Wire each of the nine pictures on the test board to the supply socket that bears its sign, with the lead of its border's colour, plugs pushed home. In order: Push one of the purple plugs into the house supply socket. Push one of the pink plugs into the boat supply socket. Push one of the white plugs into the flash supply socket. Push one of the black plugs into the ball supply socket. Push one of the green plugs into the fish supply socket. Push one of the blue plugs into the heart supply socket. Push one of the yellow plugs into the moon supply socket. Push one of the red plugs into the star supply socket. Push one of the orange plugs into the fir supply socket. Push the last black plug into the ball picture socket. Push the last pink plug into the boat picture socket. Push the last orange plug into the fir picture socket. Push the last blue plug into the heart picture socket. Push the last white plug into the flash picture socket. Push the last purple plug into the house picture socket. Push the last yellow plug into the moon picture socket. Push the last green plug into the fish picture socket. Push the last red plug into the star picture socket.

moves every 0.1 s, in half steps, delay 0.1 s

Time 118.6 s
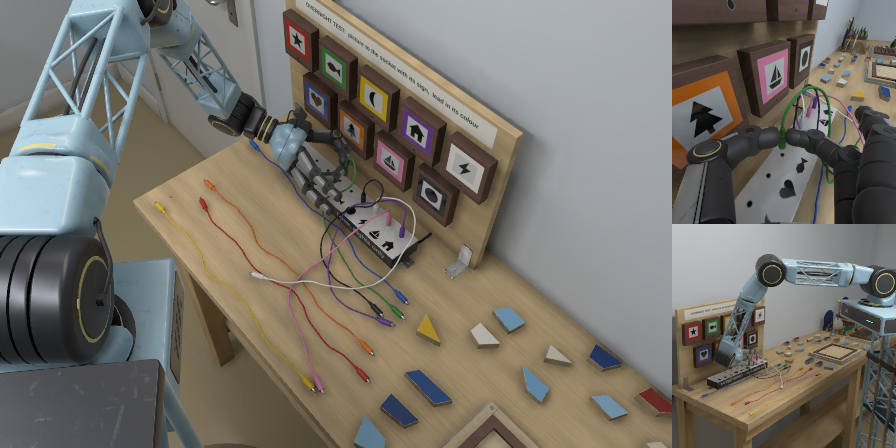C553 R510757487591529469467503406004t500484658i530599674m500511661r470599674e423631463

R509524496t500517488i500497502m500473480r500497502
R503512501t500514491i500494503m500478485r500494503
Rt500511493i500493503m500483489r500493503
R500502500t500510494i500496502m500485490r500496502
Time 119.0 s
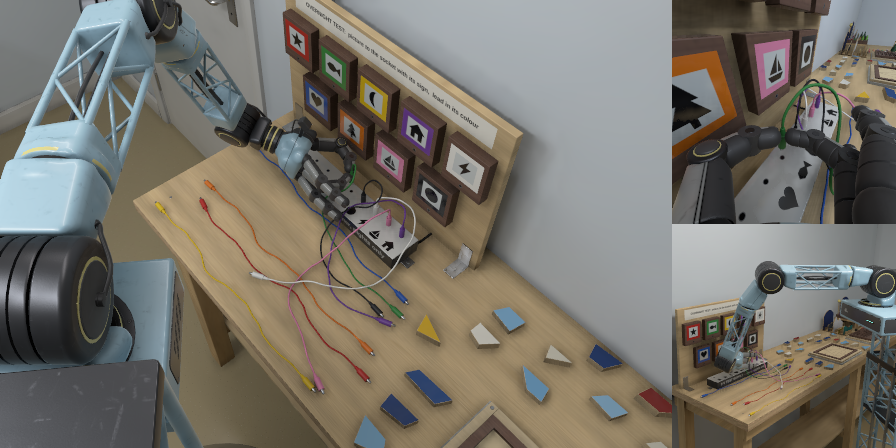C553 R511759487591528469467503406004t500484658i530593677m500511661r470593677e424635463

Ri500499500r500499500
hold
hold
R499510498498500497500
R497522499496500493500
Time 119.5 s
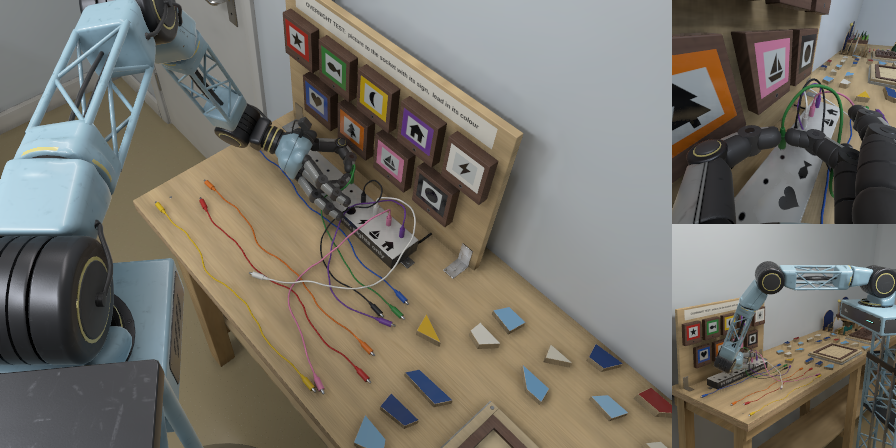C553 R511759487591528469467503406004t500484658i530593677m500511661r470593677e423637463

R497528499t500511493i500501500m500483489r500501500
R500520500t500511494m500483490
R502514499500498500500
R502512499
